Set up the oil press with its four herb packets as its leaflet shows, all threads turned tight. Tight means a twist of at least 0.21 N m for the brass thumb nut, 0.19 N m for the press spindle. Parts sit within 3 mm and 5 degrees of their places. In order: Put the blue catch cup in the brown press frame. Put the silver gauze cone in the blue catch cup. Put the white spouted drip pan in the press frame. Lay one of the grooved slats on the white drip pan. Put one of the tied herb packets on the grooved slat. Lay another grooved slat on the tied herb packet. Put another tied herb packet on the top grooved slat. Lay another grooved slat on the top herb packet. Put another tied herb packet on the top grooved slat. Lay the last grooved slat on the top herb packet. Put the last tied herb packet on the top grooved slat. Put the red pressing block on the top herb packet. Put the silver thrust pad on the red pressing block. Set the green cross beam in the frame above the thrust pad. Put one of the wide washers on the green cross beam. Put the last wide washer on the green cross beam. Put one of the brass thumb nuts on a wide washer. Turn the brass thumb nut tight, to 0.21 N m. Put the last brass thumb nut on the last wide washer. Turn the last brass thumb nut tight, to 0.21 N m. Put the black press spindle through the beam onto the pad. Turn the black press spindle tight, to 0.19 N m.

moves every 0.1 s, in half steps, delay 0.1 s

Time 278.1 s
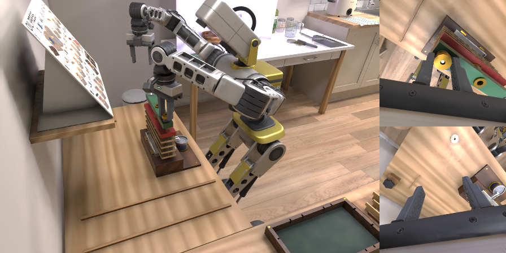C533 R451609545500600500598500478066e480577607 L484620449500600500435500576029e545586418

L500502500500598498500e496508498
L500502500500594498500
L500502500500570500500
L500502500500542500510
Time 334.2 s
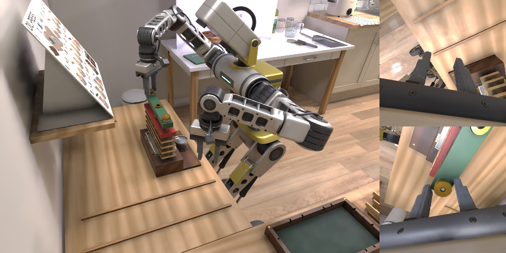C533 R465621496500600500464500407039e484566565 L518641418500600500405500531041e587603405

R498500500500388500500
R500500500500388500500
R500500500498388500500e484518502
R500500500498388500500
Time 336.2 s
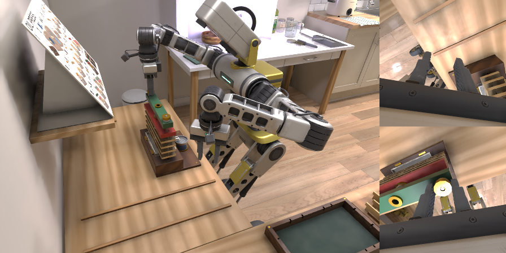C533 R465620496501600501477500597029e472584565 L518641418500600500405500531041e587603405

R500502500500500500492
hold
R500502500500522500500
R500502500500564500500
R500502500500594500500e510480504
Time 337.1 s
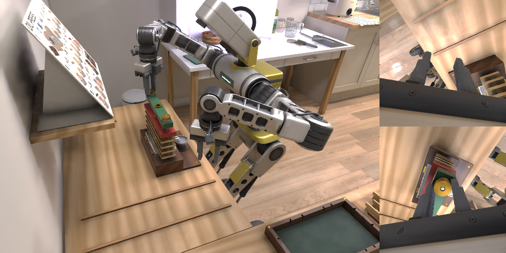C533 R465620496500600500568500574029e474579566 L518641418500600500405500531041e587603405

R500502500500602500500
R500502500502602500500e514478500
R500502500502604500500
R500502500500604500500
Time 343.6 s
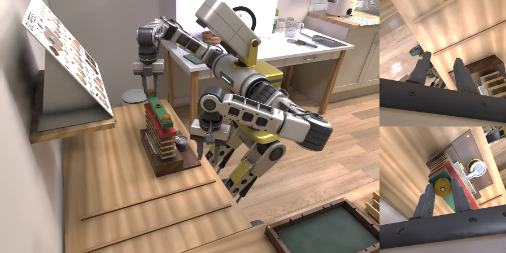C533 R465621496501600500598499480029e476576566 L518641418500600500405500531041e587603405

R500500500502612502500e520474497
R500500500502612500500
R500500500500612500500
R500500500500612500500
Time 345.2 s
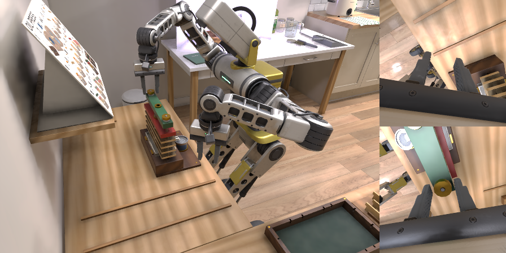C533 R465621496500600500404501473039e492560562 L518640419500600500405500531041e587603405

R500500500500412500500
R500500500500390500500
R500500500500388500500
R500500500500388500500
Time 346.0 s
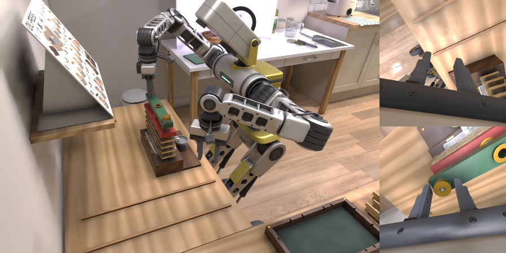C533 R465621496500600500526500403039e482569566 L518640418500600500405500531041e587603405

R500500500500388500500
R500500500500388500500
R500500500500388500500
R500500500500388500500e486518500
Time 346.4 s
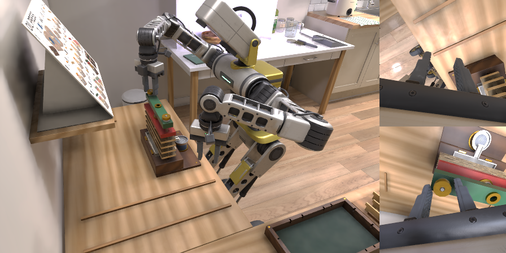C533 R465621496500600500584500446039e478573566 L518641418500600500405500531041e587603405

R500500500500388498500
R500500500500388498500
R500500500498388500500
R500500500498388500500
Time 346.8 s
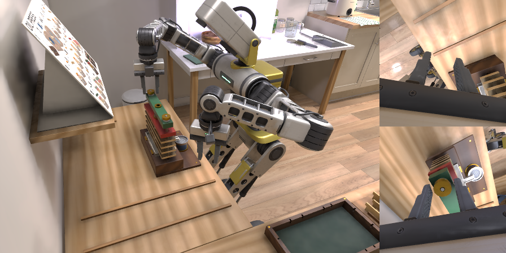C533 R465621496500600500593500536039e474579566 L518641418500600500405500531041e587603404

R500500500500388500500e492516496
R500502500500388500500
R500500500500388500500
R500500500500388500500
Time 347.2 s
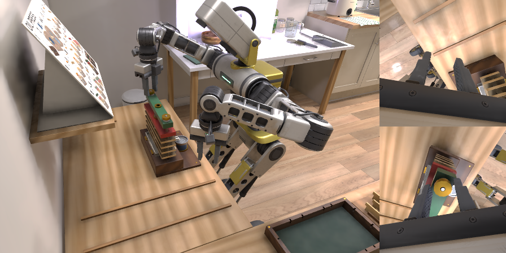C533 R465621496500600500537500593039e472583566 L518641418500600500405500531041e587603405

R500500498500392500500
R500500500500422500500e498506498
R500500500500456500484
R500500500500480500500
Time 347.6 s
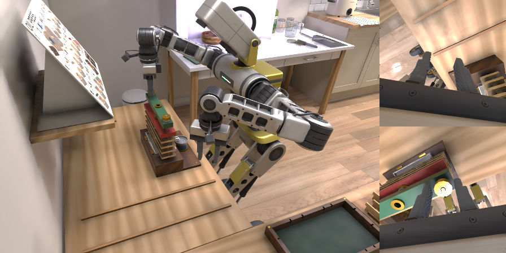C533 R465621496500600500479500598029e471585565 L518641419500600500405500531041e587603405

hold
hold
R502500500500546500492
R502500500500592500500
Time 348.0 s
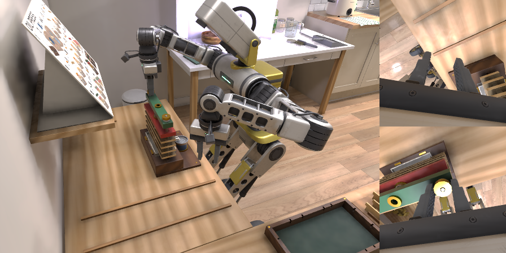C533 R465621496500600500489500599029e471585565 L518640419500600500405500531041e587603405

R500500500500610500500
R500500500500612500500
R500500500500612500500e510478502
R500500500502612500500
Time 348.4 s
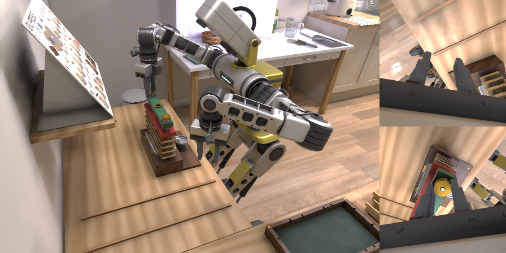C533 R465621496500600500557500582027e472583566 L518641418500600500405500531041e587603405

R500500500502612500500
R500500500500612500500
R500500500500612500500e514476502
R500500500500612500500
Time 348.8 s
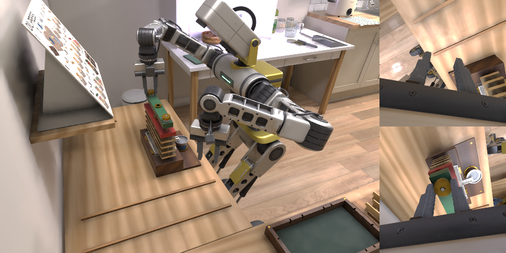C533 R465621496500600500600500503027e475577566 L518641418500600500405500531041e587603405

R500500500500612500500
R500500500500612500500
R500500500502612500500
R502500500502608500492e522476497
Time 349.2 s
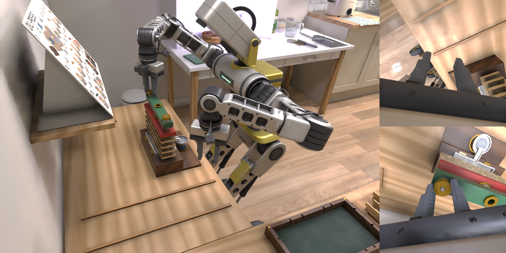C533 R465621496501600500569500428027e478573566 L518641419500600500405500531041e587603405

R502500500500586500500
R502500500500564500500
R502500500500554500500
R502500500502552500500
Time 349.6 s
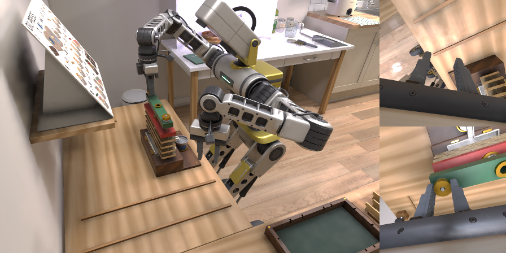C533 R465621496501600500522500402027e481569566 L518641419501600500405500531041e587603405

R502500500502550500500
R502500500500550500500
R502500500500552500500
R502500500500554500500
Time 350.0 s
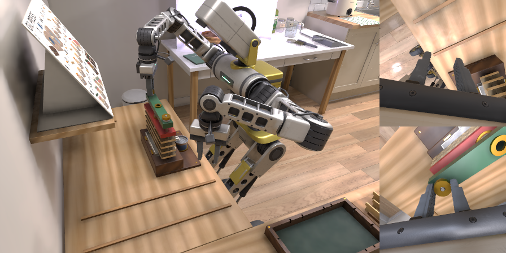C533 R465621496501600500485500401028e483567566 L518640419500600500405500531041e587603405

R500500500502554500500
R498500500502554500500e516486494
R498500500500552500500
R500500500500548502500
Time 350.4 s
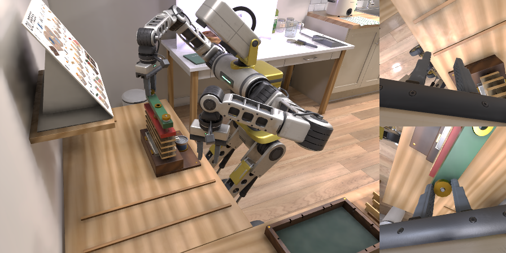C533 R465621496501600500449500414030e486565565 L518640419500600500405500531041e587603405

R500500500500532500500
R500500500500512500500
hold
hold
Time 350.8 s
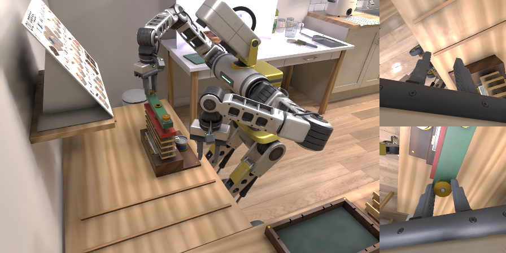C533 R465621496500600500437500422028e487564564 L518641418500600500405500531041e587603405

R500500500500500500512
hold
hold
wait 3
R500486500
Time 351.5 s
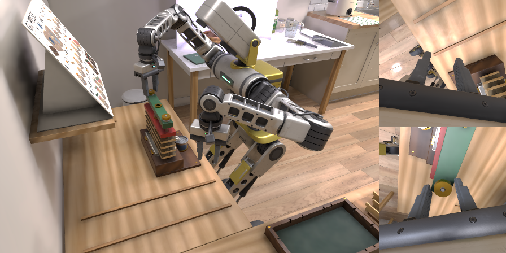C533 R465621496500600500437500422040e487564564 L518641418500600500405500531041e587603405

R500472500
R500470504
R498476510
R497474522
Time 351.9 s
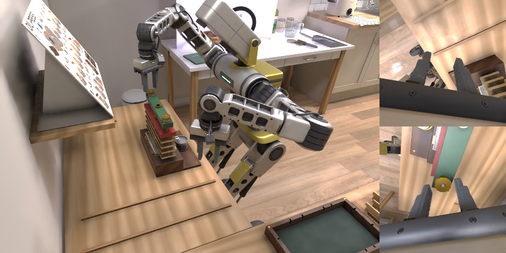C533 R465616496500600500437500422040e488563565 L518641418500600500405500531041e587603405

R497472534
R497478536
R497486532
R497490534
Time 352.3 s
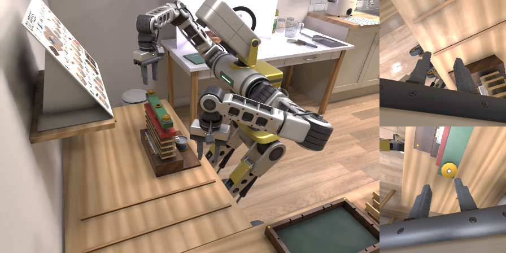C533 R465611503500600500437500422040e489561571 L518640419500600500405500531041e587603405

R497492540
R499494542
R499496534
R498498518
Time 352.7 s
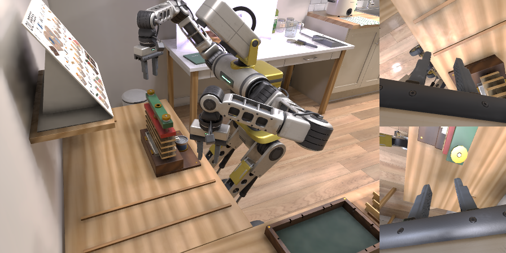C533 R464610510500600500437500422040e489560578 L518641419500600500405500531041e587603405

R500500506
hold
hold
B500500501
B500500509
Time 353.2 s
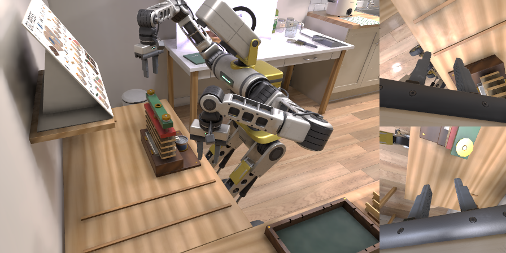C533 R464609513500600500437500422040e489560580 L518641418500600500405500531041e587603405

B500500523
R500500498 B500500540
R500500498500498500500 L502500498 B500500553
R502500498 B500500563
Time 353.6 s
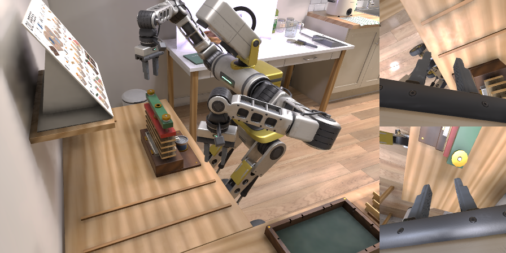C533 R466609504500600500444500417040e484560571 L528641415501600500403500522041e601603407

L502500500 B500500568
L502500500500498500500 B500500568
B500500562
B500500553
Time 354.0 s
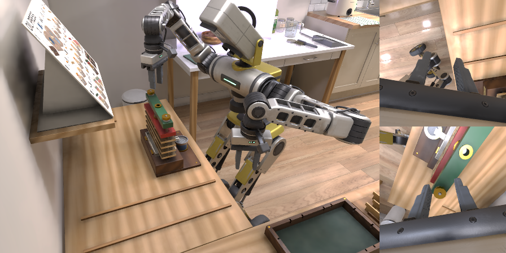C533 R474609484500600500462500407040e479560553 L553641409500600500400500502041e625603416

R498500500 B500500540
L498500502 B500500525
hold
R498500502 L496500500500502500500
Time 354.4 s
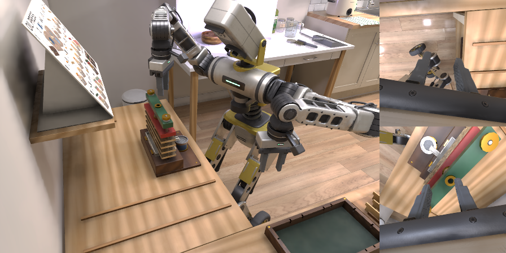C533 R480609474500600500472500404040e477560546 L566641408500600500400500491041e635603421

hold
hold
hold
R488502514500498500525
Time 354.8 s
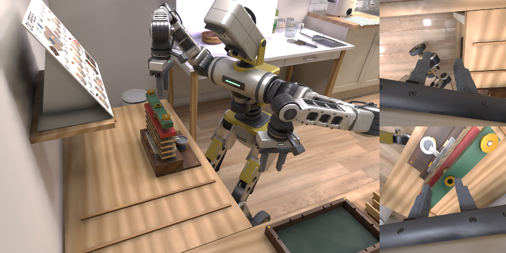C533 R480609474500600500472500404040e477560546 L566641408500600500400500492041e634603421

R473504531500494500500
R453508549500490500500
R442510562500488500500
R444510562500488500500
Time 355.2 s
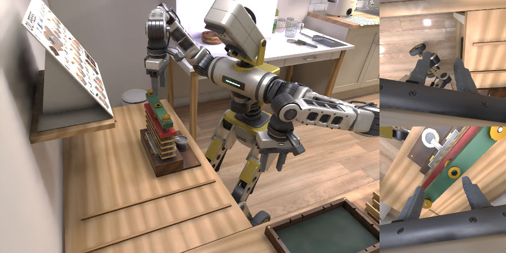C533 R474610480500600500476500403065e474561552 L566641408500600500400500492041e634603421

R453508551500488500500
R467506537500492500500
R473504529500494500500
R465508539502492500500
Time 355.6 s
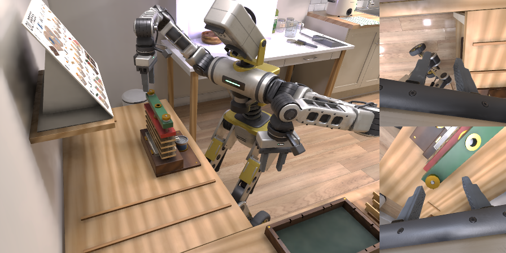C533 R463612492501600500484500401065e467566564 L566641408500600500400500492041e634603421

R449514553502490502500e485518548
R438518566500488500500e484526558
R434522572500484500500e474544563
R430530572500484500500e470558561
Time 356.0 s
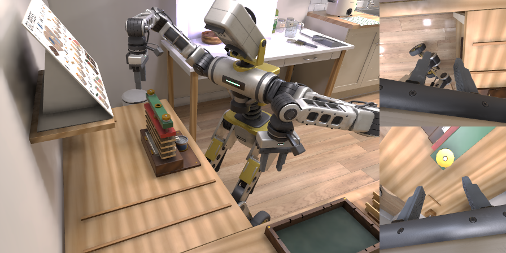C533 R452615504501600500493500400065e463572576 L566641408500600500400500492041e634603421

R430534570500486500500
R438534562500488500500
R449532551500488502500
R463524537500492502500
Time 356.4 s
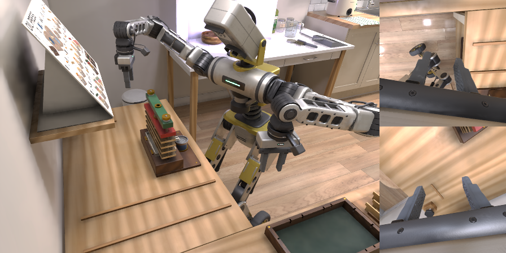C533 R438623518501600500503500400065e459583587 L566641408500600500400500492041e634603421

R473518527502494500500
R469520527502494500500
R457528535500492500500
R439538546500488500500
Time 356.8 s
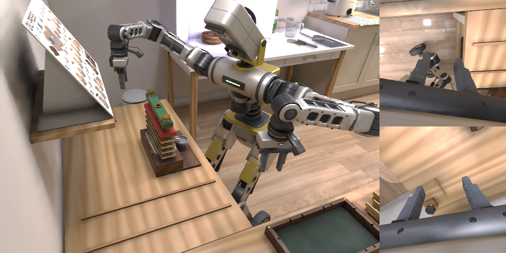C533 R430627525500600500509500400065e458587591 L566641408500600500400500492041e634603421

R427544550500486502500
R419544548500486502500
R417542544500486500500
R421536536500486500500
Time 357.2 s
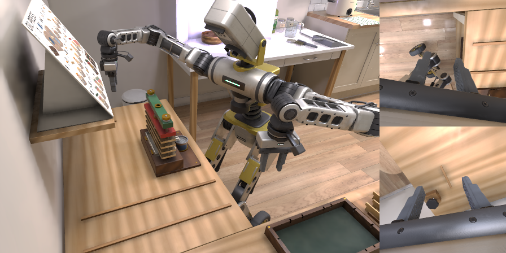C533 R417635534500600500518500402065e457593593 L566641408500600500400500492041e634603421

R431530526500488502500
R450520517500492502500
R464514511500494502500e490512484
R456516509500494502500e487518478
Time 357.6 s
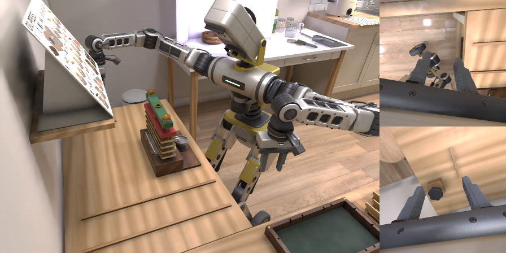C533 R401642541501600500526500404065e454596589 L566641408500600500400500492041e634603421

R442526514500492500500e483514462
R430538518500490500500
R429544520500488500500
R446542513500490502500
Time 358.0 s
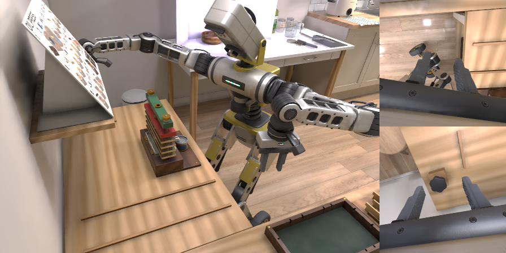C533 R390648544501600500532500405065e451599582 L566641408500600500400500492041e634603421

R470536507
R488520502
hold
hold
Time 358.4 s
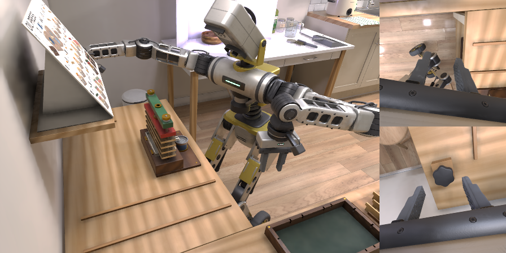C533 R383655546500600500536500407065e449602574 L566641408500600500400500492041e634603421

hold
R498518498500498500500
R498538496
R498548496
R498548498
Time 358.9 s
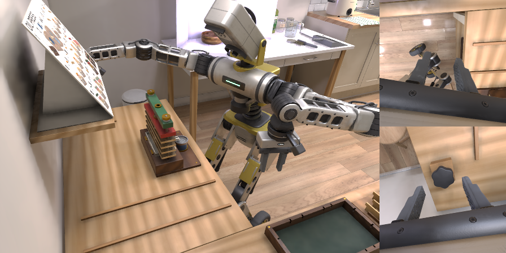C533 R382659545500600500537500407065e448604574 L566641408500600500400500492041e634603421

R500540498
R500528500
R500514500
hold
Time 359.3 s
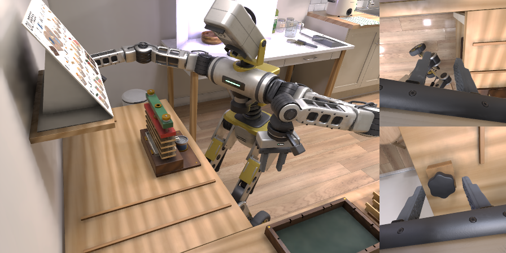C533 R382668545500600500537500407065e448608574 L566641408500600500400500492041e634603421

hold
R500500500500500500471
hold
hold
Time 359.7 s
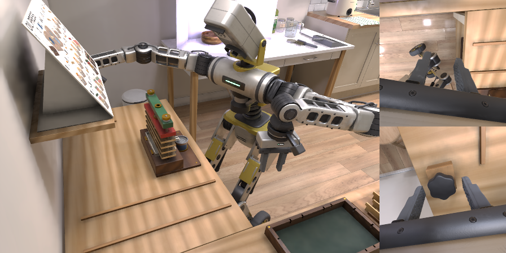C533 R382668545500600500537500407052e448608574 L566641408500600500400500492041e634603421

hold
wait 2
R500484500
R500468500
R500460500
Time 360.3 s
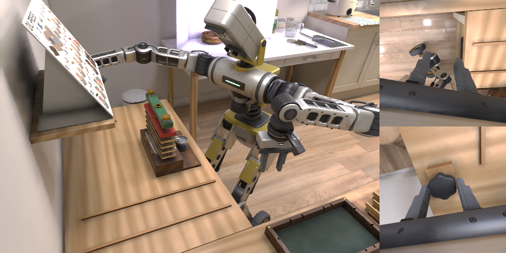C533 R382667545500600500537500407046e448607574 L566641408500600500400500492041e634603421

R502460500
R512460498500498500500
R528460493
R550452489500498500500
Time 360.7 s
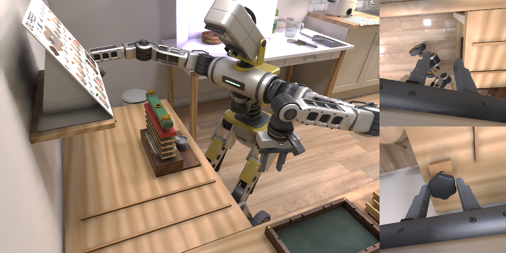C533 R384657544500600500537500407046e449603577 L566641408500600500400500492041e634603421

R570442486
R580438484500496498500e523474555
R578444484500496498500
R560460486
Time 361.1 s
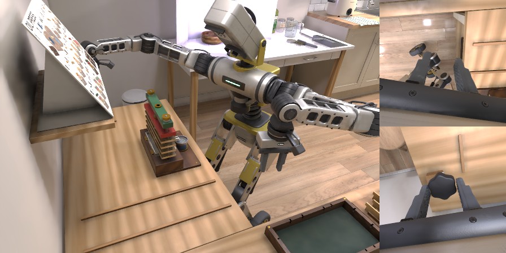C533 R397647542499600500539500408046e453599587 L566641408500600500400500492041e634603421

R542472491500498498500
R540474491
R548466487500496500500
R563454480500490500500
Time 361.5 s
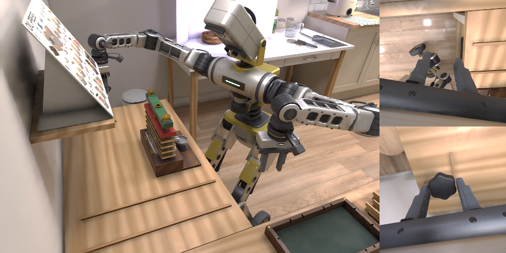C533 R408639539500600500541500409046e455597592 L566641408500600500400500492041e634603421

R577444472500486498500
R581438462500480498500
R579438456500472500500e506466486
R573438450500464500500e505458476
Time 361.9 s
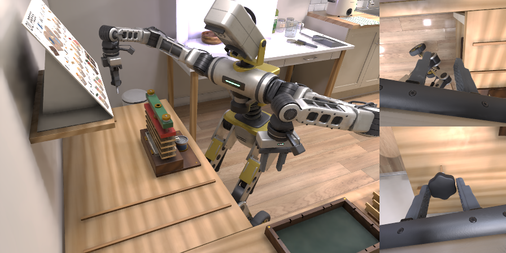C533 R423628534500600500550500413046e457594594 L566640408500600500400500492041e634603421

R563444448500460498500
R545458455500466498500
R529470465500472498500
R523474467500472500500
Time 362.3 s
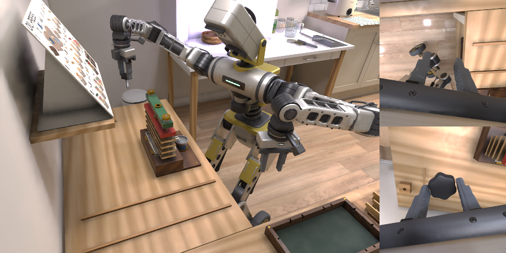C533 R436616523500600500571500429046e457586588 L566641408500600500400500492041e634603421

R527472461500468500500
R539466445500458500500
R550458429498448500500e514454442
R558458418498444500500e522446433
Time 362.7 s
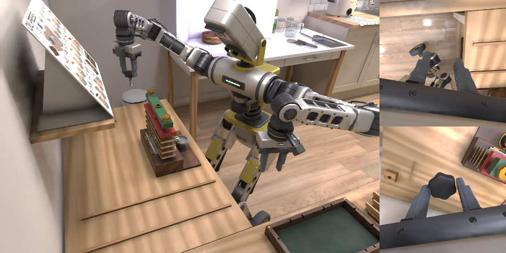C533 R444609512500600500589500454046e459578576 L566641408500600500400500492041e634603421

R560460418500446500500e522456427
R556468422500450500500e518470427
R552476433500458500500e516480436
R539484451498470500500e513486454
